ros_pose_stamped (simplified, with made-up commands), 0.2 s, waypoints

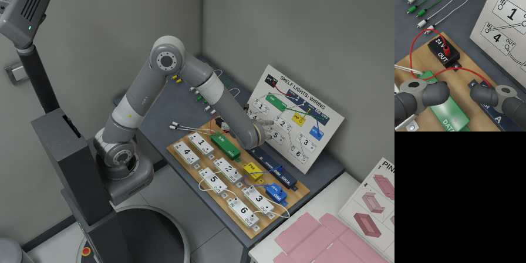R 561 -126 994, 44 58 -68, 74 -67 -9, 22, tips 0 -24 158, 30 125 157, 0 21 160, -30 125 157. Base. Camera -218 -824 2187, 40 51 -76, 78 -62 0
pose: {position: {x: 0.5614, y: -0.1260, z: 0.9944}, orientation: {x: -0.845, y: -0.354, z: -0.346, w: 0.201}}
gripper: {position: 0.0220}
thumb: {thumb_x: 0.0000, thumb_y: -0.0239, thumb_z: 0.1581}
index: {index_x: 0.0303, index_y: 0.1250, index_z: 0.1567}
middle: {middle_x: 0.0000, middle_y: 0.0213, middle_z: 0.1601}
ring: {ring_x: -0.0303, ring_y: 0.1246, ring_z: 0.1571}
base: {forward: 0.0000, left: 0.0000, turn_left: 0.000}

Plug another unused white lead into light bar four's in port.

pose: {position: {x: 0.5479, y: -0.0777, z: 0.9961}, orientation: {x: -0.877, y: -0.327, z: -0.280, w: 0.212}}
gripper: {position: 0.0218}
thumb: {thumb_x: 0.0000, thumb_y: -0.0240, thumb_z: 0.1580}
index: {index_x: 0.0303, index_y: 0.1247, index_z: 0.1572}
middle: {middle_x: 0.0000, middle_y: 0.0214, middle_z: 0.1600}
ring: {ring_x: -0.0303, ring_y: 0.1245, ring_z: 0.1573}
base: {forward: 0.0000, left: 0.0000, turn_left: -0.001}
